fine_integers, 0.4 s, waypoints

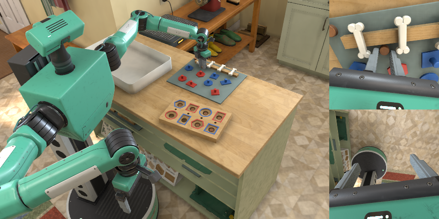R 523 -334 1133, 0 0 -100, 0 -100 0, 110. L 391 726 848, 0 0 -100, 82 -57 0, 25. Base. Camera 850 -691 1882, -35 65 -68, 92 39 -10
52337,-33406,113346,31393,-4,-19,11000,39089,72581,84841,-27806,-14617,23,2496,0,0,0

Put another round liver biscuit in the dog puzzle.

52328,-33411,113350,31402,-6,-13,11000,39141,72565,84603,-27810,-14616,15,2496,-5,-6,-1
